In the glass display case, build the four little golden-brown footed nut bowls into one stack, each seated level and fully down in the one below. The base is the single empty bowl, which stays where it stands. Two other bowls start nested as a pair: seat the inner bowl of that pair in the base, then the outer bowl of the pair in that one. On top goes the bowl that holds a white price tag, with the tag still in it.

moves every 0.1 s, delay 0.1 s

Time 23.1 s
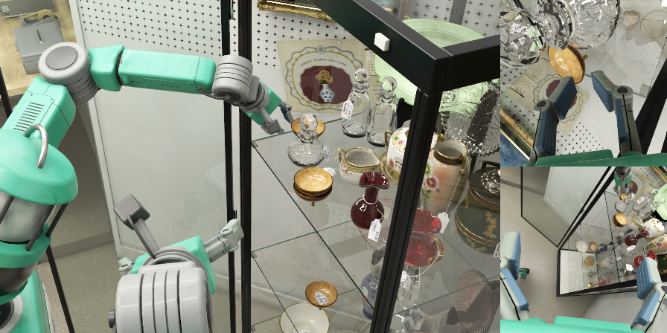C538 R478635381495551586594474521116e483637255 L517697539550576541434564462021e405659526

L502501504
hold
hold
hold
hold
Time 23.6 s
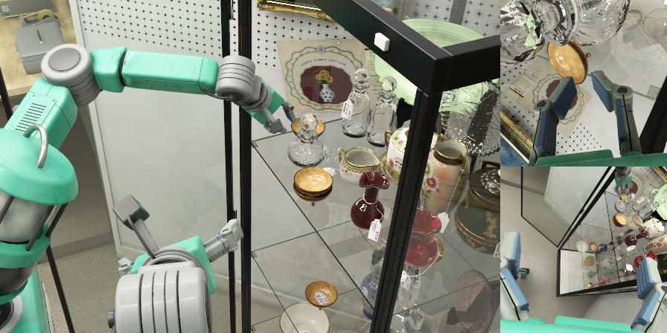C538 R478635381495551586594474521116e483637255 L518698541550576541434564462021e406660526

hold
L499497497
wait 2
L500498498
hold
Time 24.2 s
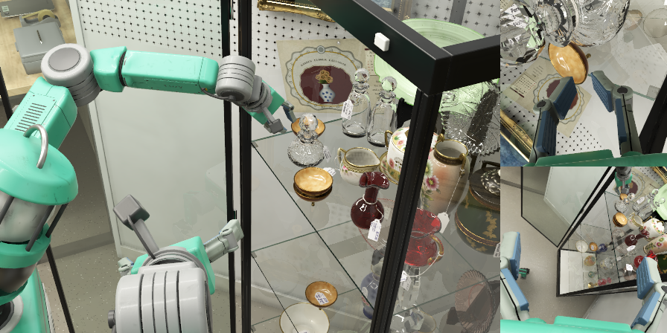C538 R478635381495551586594474521116e483637255 L518698541550576541434565462021e406659526

hold
L501501501
L504505503
L507510505
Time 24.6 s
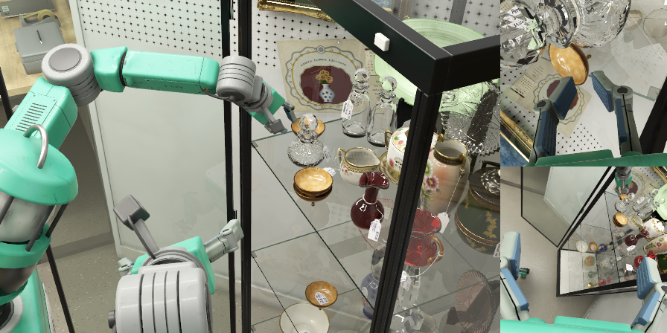C538 R478635381495551586594474521116e483637255 L519698541550576541434565462021e406659526

L509513507
L508514506
L505511504500500500500
L503508501
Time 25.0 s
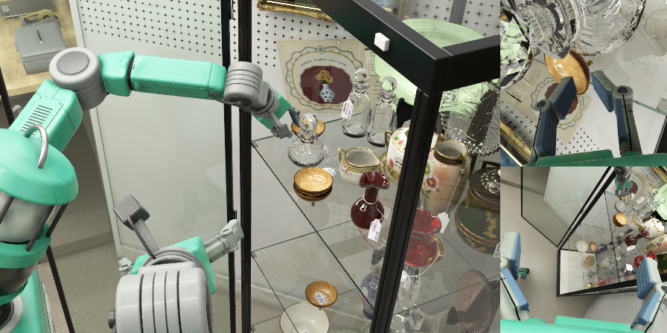C538 R478635381495551586594474521116e483637255 L522704544550576541434564462021e410661526

L501504500500500500500
L500501499
hold
L499498499500500500479
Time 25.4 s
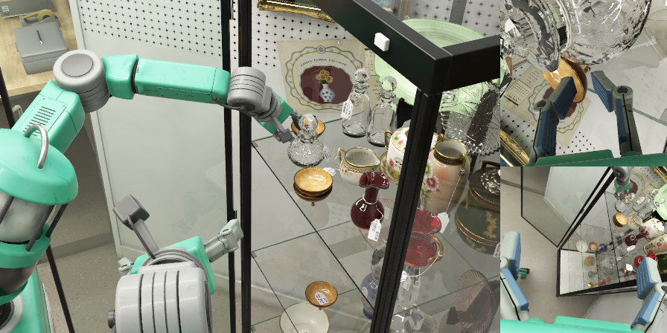C538 R478635381495551586594474521116e483637255 L523707544550576541434564462021e411662525

hold
hold
L499499499
hold
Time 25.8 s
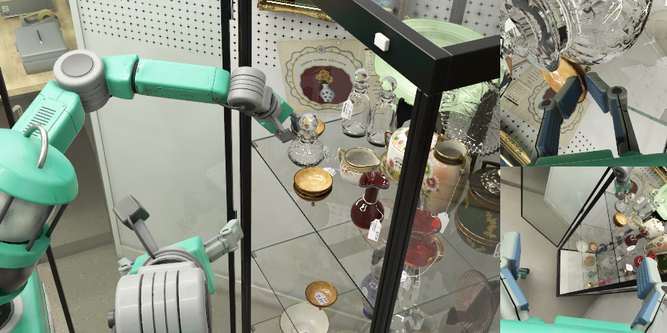C538 R478635381495551586594474521116e483637255 L523707544550576541433564462006e411662525

hold
hold
hold
L499494498
L498490497
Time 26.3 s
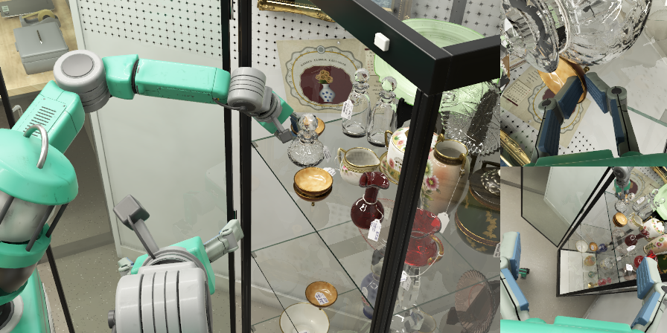C538 R478635381495551586594474521116e483637255 L523707544550576541433564462006e411663525

L498482496
L497475496
L497465494
L497459493
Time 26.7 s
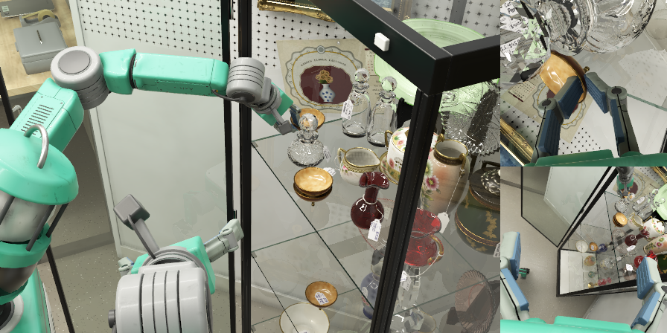C538 R478635381495551586594474521116e483637255 L523700544550576541433564462006e411660525

L497452492
L497449492
L497453486
L497460479
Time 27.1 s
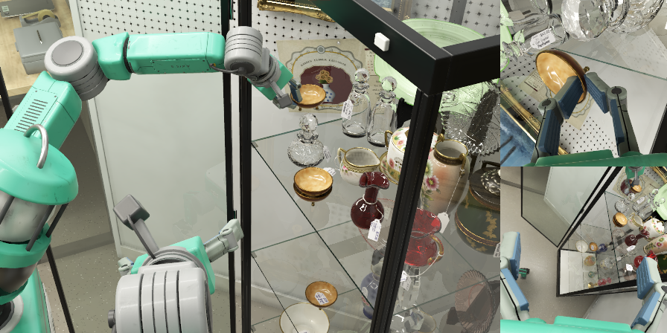C538 R478635381495551586594474521116e483637255 L522681541550576541433564462006e410653522

L499472467500500501500
L500483457499500502500e511490490
L500493449499500502500
L500497447499500502500
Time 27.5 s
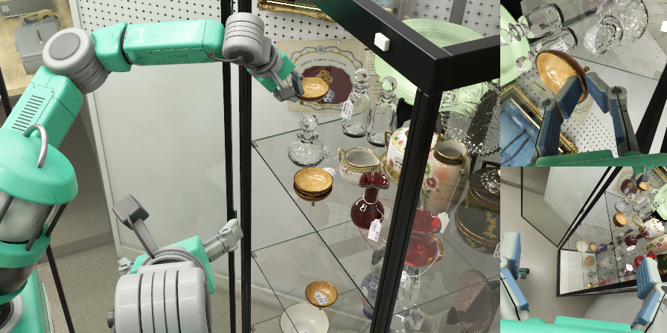C538 R478635381495551586594474521116e483637255 L522671527549578540432563461006e412647518

L500501447499500502500
L500504448498500502500
L500511453
L499517459499500501500
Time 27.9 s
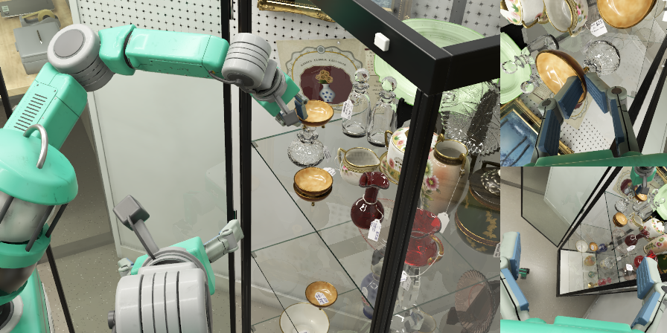C538 R478635380495551586594474521116e483637255 L522673505547579539431560460006e417643513

L498522466
L498521472
L498516480
L498510487
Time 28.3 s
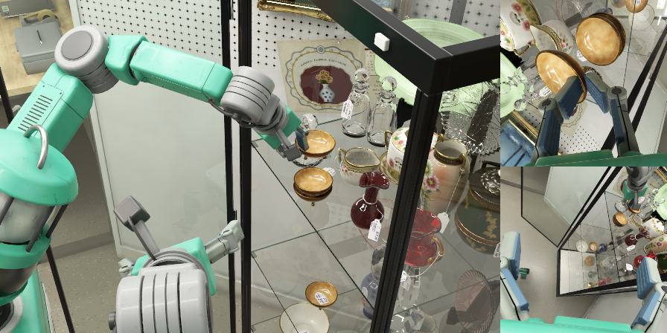C538 R478635380495551586594474521116e483637255 L522682492546580539430560460006e421642510

L498504494
hold
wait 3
L499499501
L498499502
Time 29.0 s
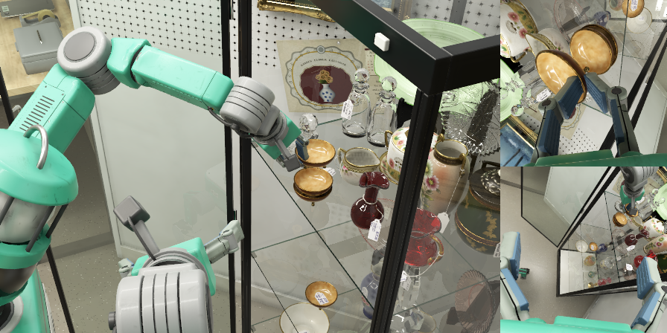C538 R478635380495551586594474521116e483637255 L522684490546580538430559460006e422642510

L498499502
hold
hold
hold
L499505500
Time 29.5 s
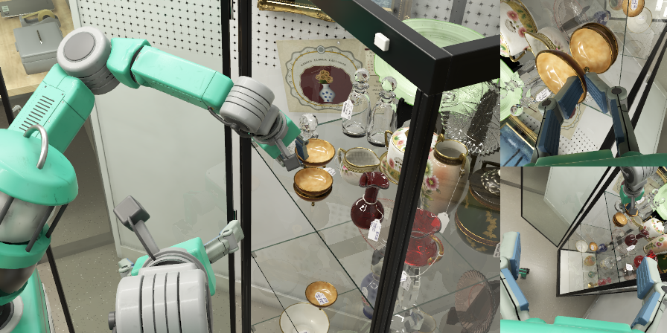C538 R478635380495551586594474521116e483637255 L522684490546580538430559460006e422642510

L499513500
L499522500
L500525499500500501500
L499522499499500501500
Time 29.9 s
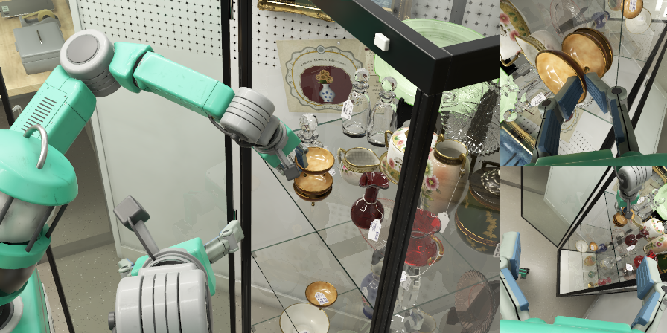C538 R478635380495551586594474521116e483637255 L522691490546580538430559460006e423644511

L499515499
L499508500
L498504500
L498501500
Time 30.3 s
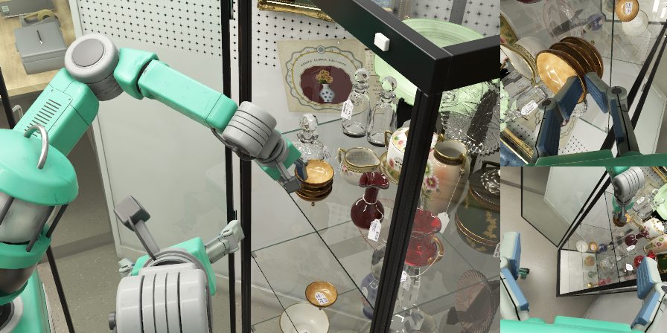C538 R478635380495551586594474521116e483637255 L522697490545581538430558459006e424647512

hold
hold
L499499500500500500514
hold
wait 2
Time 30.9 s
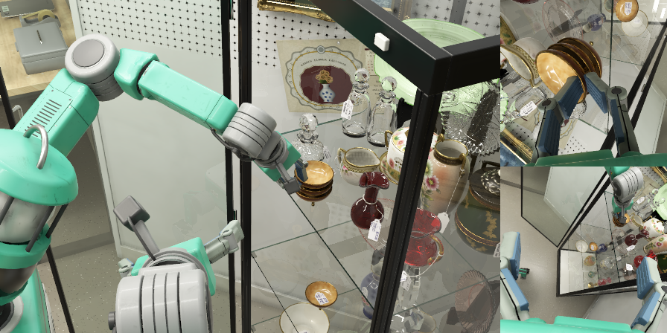C538 R478635380495551586594474521116e483637255 L522698490545581538430558459006e424647512

hold
hold
L498497499
L497495498
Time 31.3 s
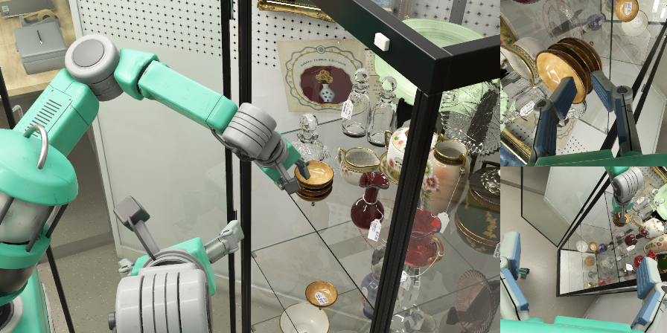C538 R478635380495551586594474521116e483637255 L522698490545581538430558459020e424647512

L494492496e500501500
L489489494
L483489492
L478500492500501500500
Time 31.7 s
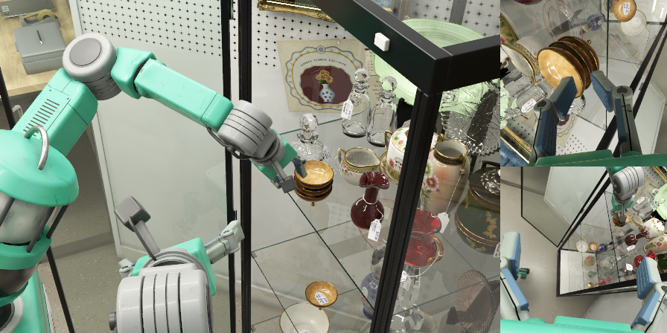C538 R478635380495551586594474521116e483637255 L520695488545581538430558459020e423647512

L476516493499501501500
L480534496498502502500
L487546500497503502500
L493554502496504503500
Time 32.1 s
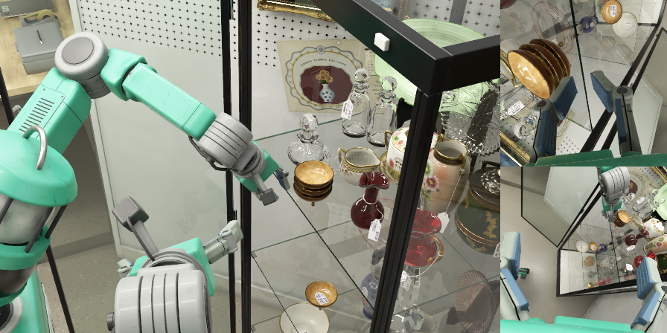C538 R478635380495551586594474521116e483637255 L511704486545582535428557460020e419648515

L496556503496504503500
L496557503496504503500e506530510
L496557503496504503500
L497556503496504503500
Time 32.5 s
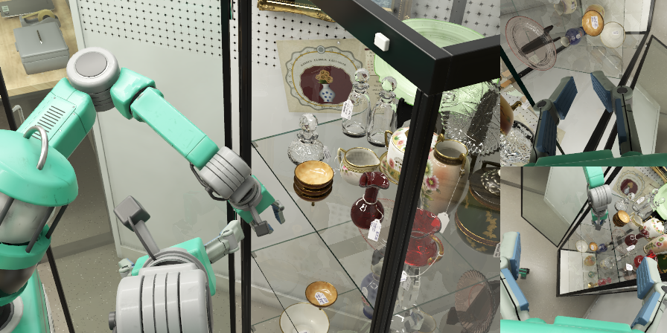C538 R478635380495551586594474521116e483637255 L510728487543586528424551461020e420658520

L498555503496505503500
L499554503496505502500
L501553504496504502500e508530503
L506549506497503502500
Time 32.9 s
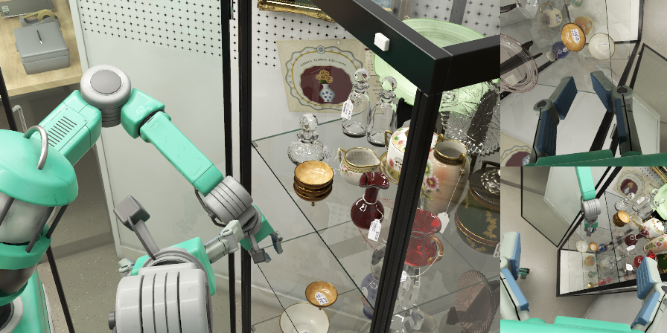C538 R478635380495551586594474521116e483637255 L510751488541589521419546463020e423669522

L512544507
L518541508
L521538508
L522537509
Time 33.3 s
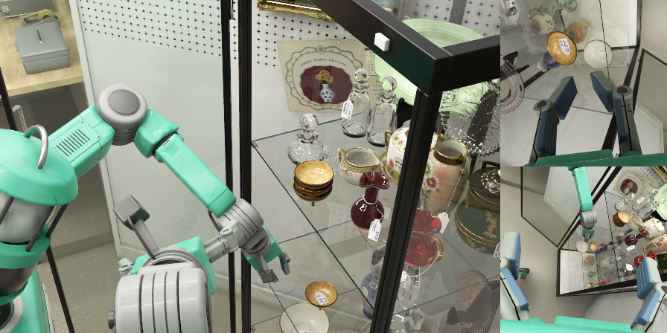C538 R478635380495551586594474521116e483637255 L516771492540590518418544464020e429680520

L522536509
L520534509
L518530508
L514522506e512521489
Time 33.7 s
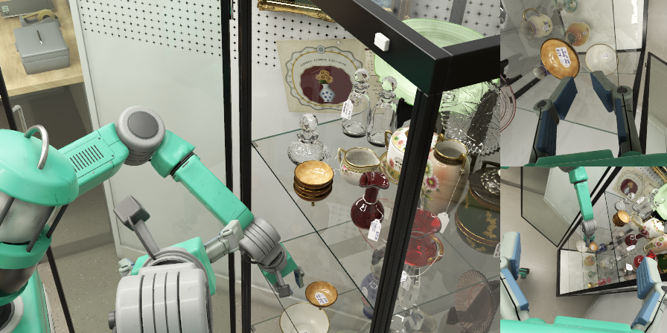C538 R478635380495551586594474521116e483637255 L525786496539590518417543464020e437689515

L509513503
L504504501
hold
hold
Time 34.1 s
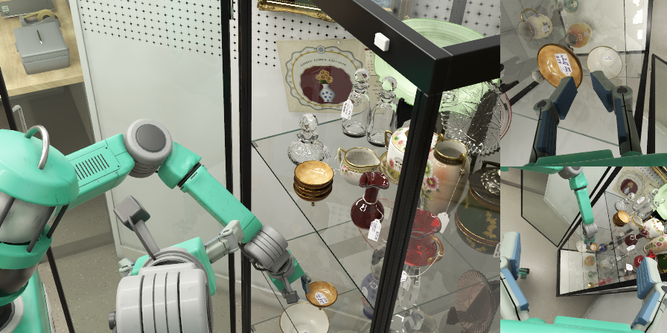C538 R478635380495551586594474521116e483637255 L528792497540590518418544464020e441695512

hold
L501502501
L504506502
L507511503499500500500
L509513504
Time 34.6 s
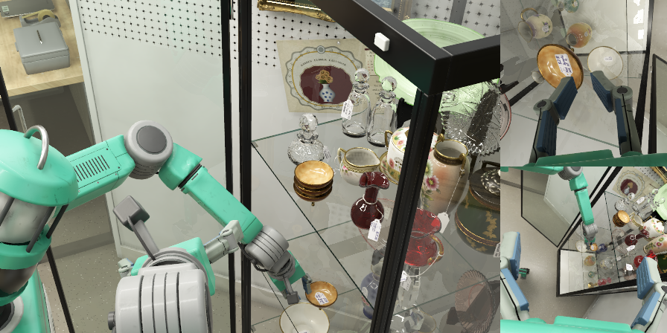C538 R478635380495551586594474521116e483637255 L529793497540590518418544464020e441696511

L508513504
L505511502
L502507501
L500504501
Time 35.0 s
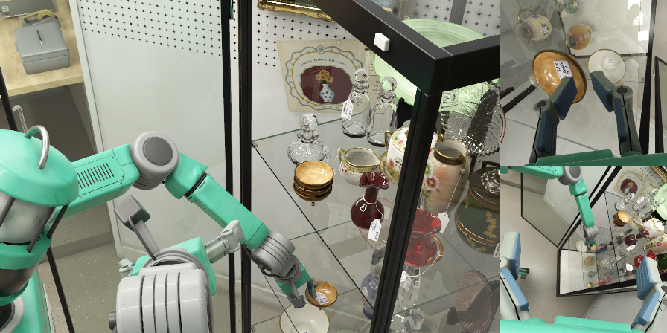C538 R478635380495551586594474521116e483637255 L533799499540590517418543464020e444701508

L500501501
hold
hold
L499498499500500499480
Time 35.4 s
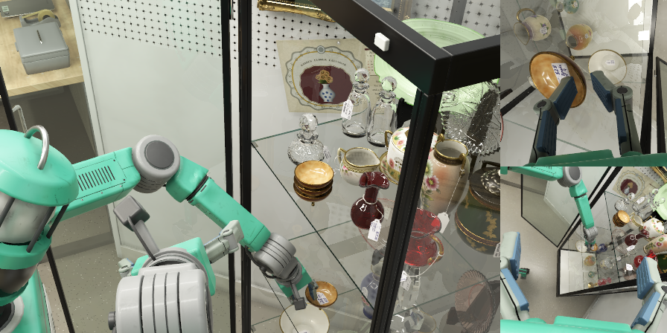C538 R478635380495551586594474521116e483637255 L533801499540590517418544464020e445702507

hold
L499498500500500500500
hold
hold
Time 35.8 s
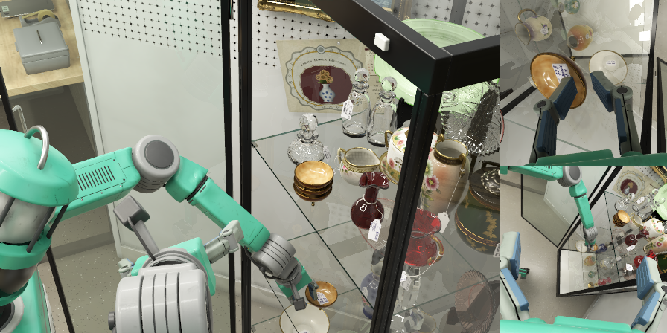C538 R478635380495551586594474521116e483637255 L533800499540590517418544464020e444702507

hold
hold
L498499500
hold
hold
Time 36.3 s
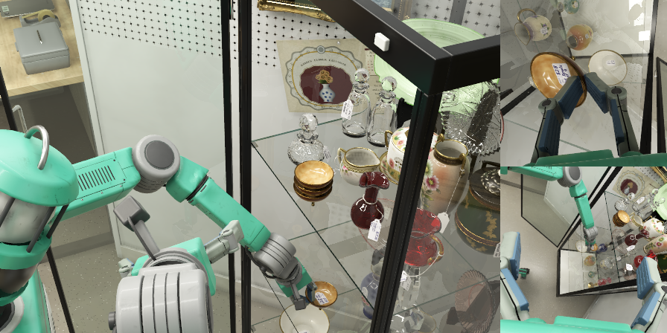C538 R478635380495551586594474521116e483637255 L534800499540590517418544464006e445702507

hold
L498495499
L496491499
L492482497
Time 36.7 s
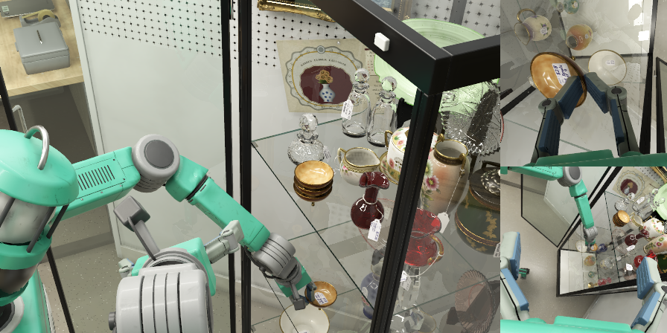C538 R478635380495551586594474521116e483637255 L533800499540590517418544464006e444702507

L485475494
L477467490
L470463487e480475519
Re502500502 L465460485e476476520
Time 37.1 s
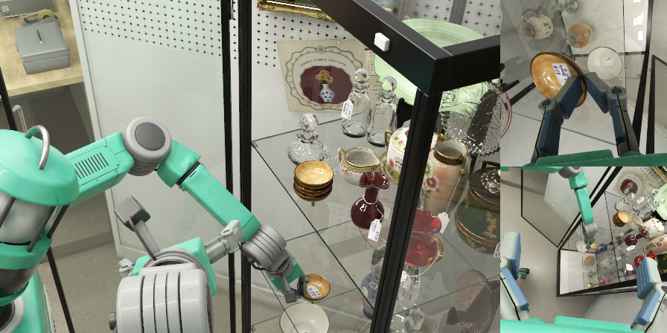C538 R478635380495551586594474521116e483637255 L526789496541590518418544464006e440694512

L462459483
L461459483
L461460483
L463459483
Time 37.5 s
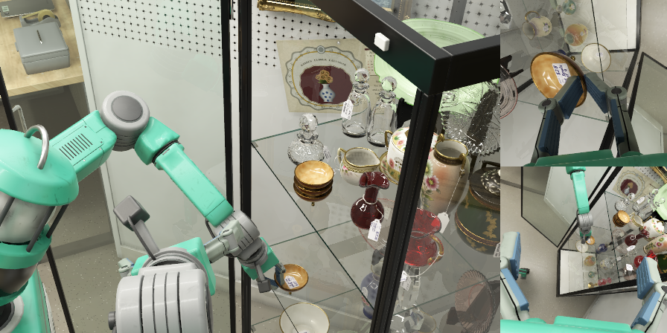C538 R478635380495551586594474521116e483637255 L511773489541590517418544464006e429684520

L465458484
L472455487e478479508
L480451490e481478505
L489447493e486477501
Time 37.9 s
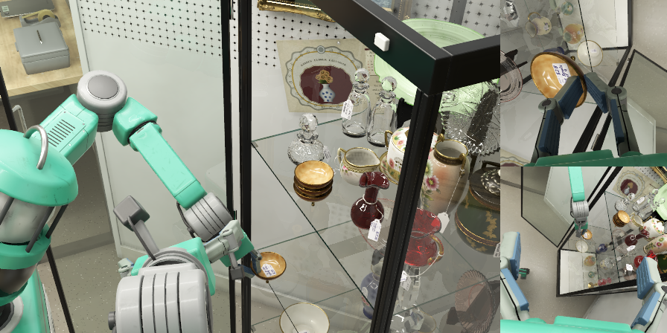C538 R478635380495551586594474521116e483637255 L499756484541590517418544464006e419674525

L496443496500500501500e488475499
L499442498e490475497
L501441498500500501500e492474495
L501442498e492476495
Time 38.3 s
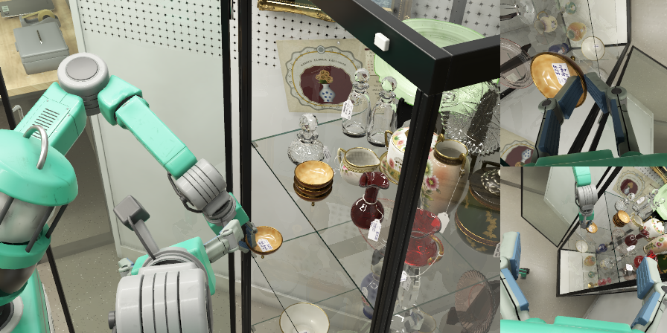C538 R478635380495551586594474521116e483637255 L497733482540590517418543464006e412664525

L501442498500500501500e494478494
L502442498e496479493
L505442500e498479492
L510445503e502481490
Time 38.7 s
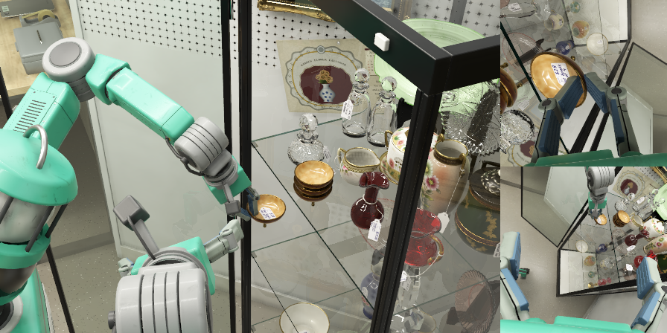C538 R478635380495551586594474521116e484637255 L498710482539591517417542464006e409655523

L514446505e505481488
L517448507e509483487
L519450508
L523461510
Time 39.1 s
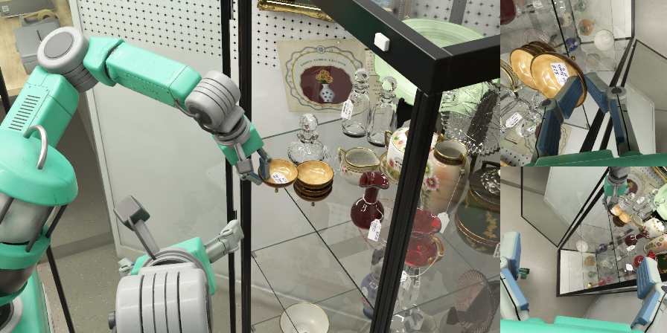C538 R478635380495551586594474521116e483637255 L504688484539591517417542464006e410647519

L527473511
L530487513
L530496513
L523501510
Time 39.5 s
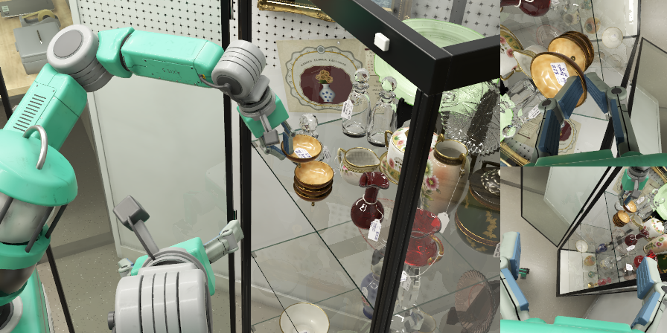C538 R478635380495551586594474521116e483637255 L516679489538591517417542463006e417643513

L514500506
L505499503
hold
hold
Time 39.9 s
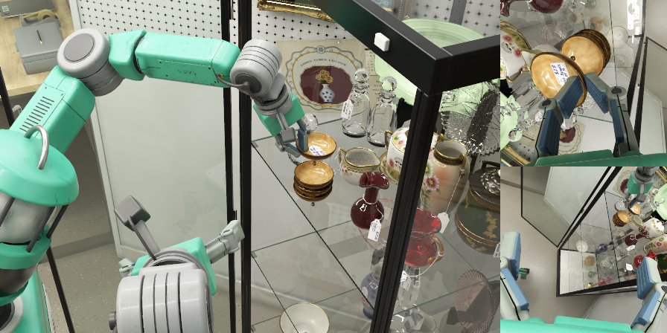C538 R478635380495551586594474521116e483637255 L522680491539591517417542464006e422644511

hold
L499505500
L500513500
L500523500
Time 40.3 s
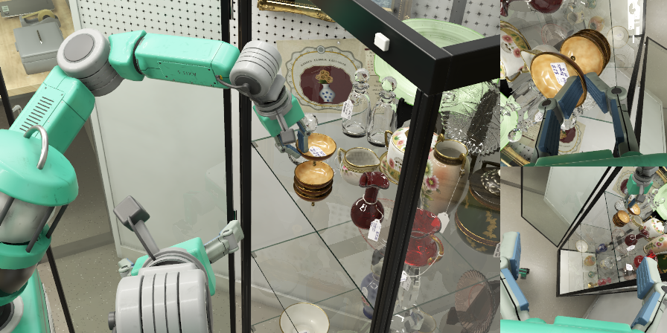C538 R478635380495551586594474521116e483637255 L522681492539591517417542464006e422644511

L499526500500500499500
L498523500
L498515500
L498508499
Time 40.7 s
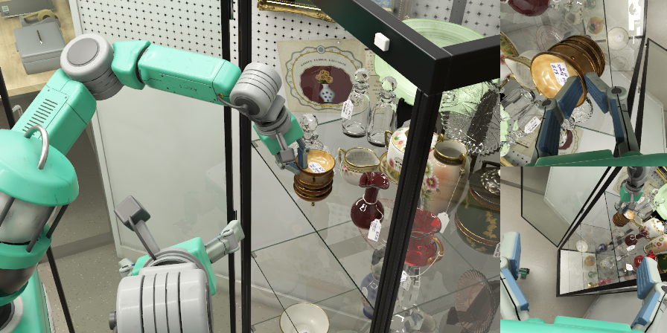C538 R478635380495551586594474521116e483637255 L522691492540590517417543464006e422648514

L499504499
L499501500
hold
hold
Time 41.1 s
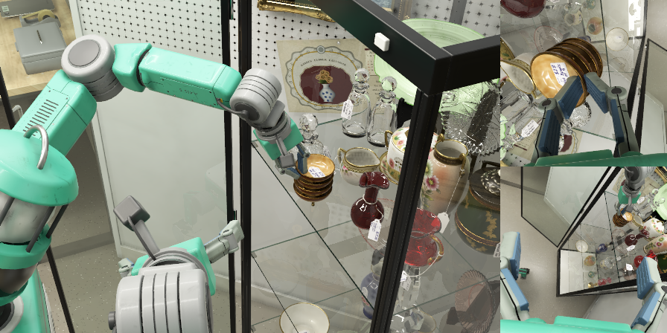C538 R478635380495551586594474521116e483637255 L522693492539590517417543464006e422649514

hold
L498498499500500500515
hold
hold
L499499500
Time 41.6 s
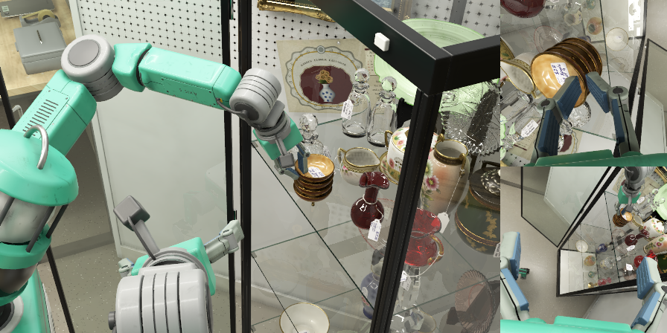C538 R478635380495551586594474521116e483637255 L522693492539590517417543464019e422649514

hold
hold
L498497499
L496494498
L493490497500500499503
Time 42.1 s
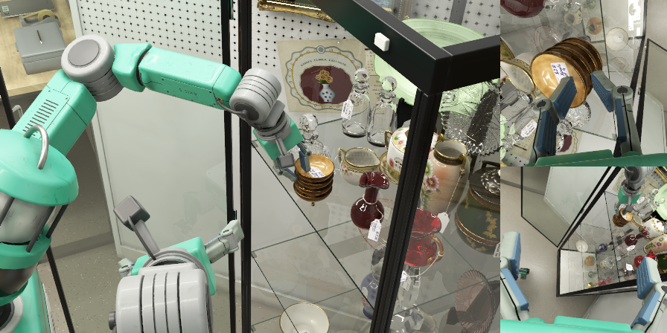C538 R478635380495551586594474521116e483637255 L522693492539590517417543464021e422649514

L489486496500500500503
L484481494500500500521
L477478490
L470478487500500500540
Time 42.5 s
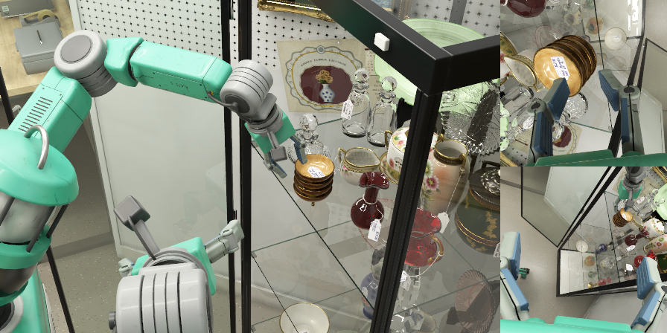C538 R478635380495551586594474521116e483637255 L517687490540590517418543464042e419646515

L464478485
L462479485500500500540e480494505
L464482485500500500528e482496505
L471486488500500501525
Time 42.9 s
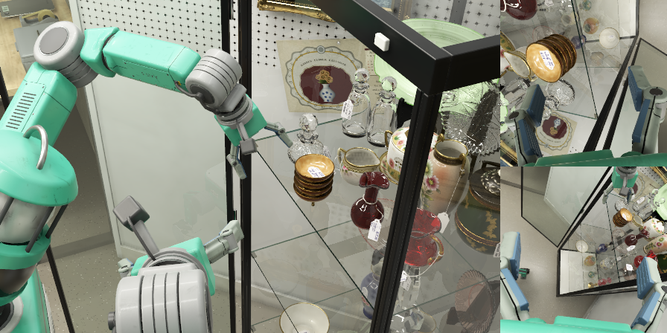C538 R478635380495551586594474521116e483637255 L503679484540590517418544464103e410643517

L480491492
L489494495
hold
hold
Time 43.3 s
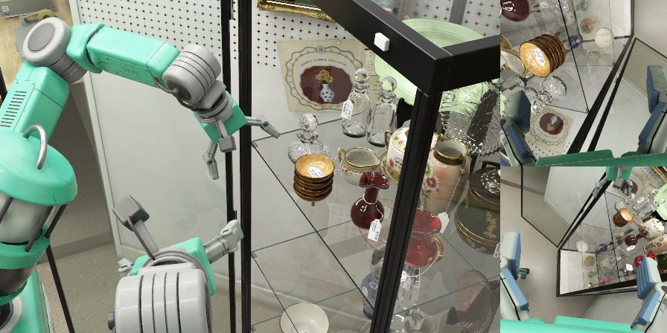C538 R478635380495551586594474521116e484637255 L496676481540590517417543464116e405641518

hold
hold
L499499499
hold
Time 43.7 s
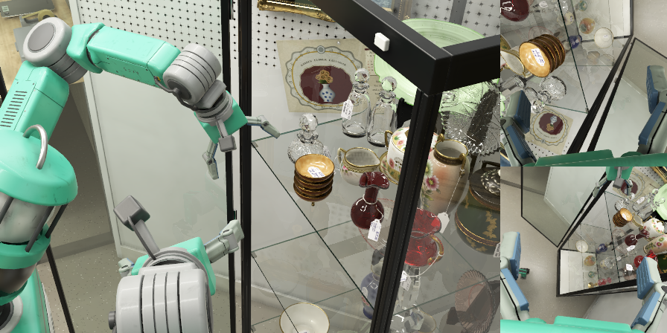C538 R478635380495551586594474521116e484637255 L496676481539590517417543464116e405641517

L499499499
hold
hold
hold
